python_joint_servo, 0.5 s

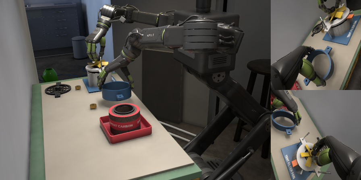R joints 99 56 -85 116 81 -64 29, 476 -154 142, 5 2 -100, 82 57 5, 18, tips 15 30 124, 23 64 125, 6 63 125, -10 42 56, -22 41 51. L joints 109 43 -107 122 68 -56 59, 447 79 78, 0 0 -100, -87 50 0, 96, tips 15 16 121, 22 -112 121, 4 -111 123, -12 -107 121, -28 -103 103. Torso joints 334. Base. Camera 672 1103 486, -26 -89 -38, -95 30 -4
right.servo_j([1.731, 0.980, -1.486, 2.026, 1.420, -1.109, 0.498])
right.gripper.move(0.018)
right.move_thumb(0.015, 0.030, 0.124)
right.move_index(0.023, 0.064, 0.125)
right.move_middle(0.006, 0.063, 0.125)
right.move_ring(-0.010, 0.042, 0.056)
right.move_little(-0.022, 0.041, 0.051)
left.servo_j([1.896, 0.747, -1.867, 2.133, 1.179, -0.981, 1.031])
left.gripper.move(0.096)
left.move_thumb(0.015, 0.016, 0.121)
left.move_index(0.022, -0.112, 0.121)
left.move_middle(0.004, -0.111, 0.123)
left.move_ring(-0.012, -0.107, 0.121)
left.move_little(-0.028, -0.103, 0.103)
torso.move(0.334)
base.move(0.000, 0.000, 0.000)

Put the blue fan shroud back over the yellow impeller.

right.servo_j([1.791, 0.971, -1.495, 2.007, 1.470, -1.130, 0.489])
right.gripper.move(0.020)
right.move_middle(0.006, 0.064, 0.125)
right.move_ring(-0.010, 0.041, 0.063)
right.move_little(-0.021, 0.039, 0.057)
left.servo_j([1.898, 0.747, -1.867, 2.132, 1.181, -0.982, 1.030])
left.move_thumb(0.013, 0.004, 0.123)
left.move_index(0.020, -0.098, 0.125)
left.move_middle(0.006, -0.101, 0.124)
left.move_ring(-0.012, -0.101, 0.123)
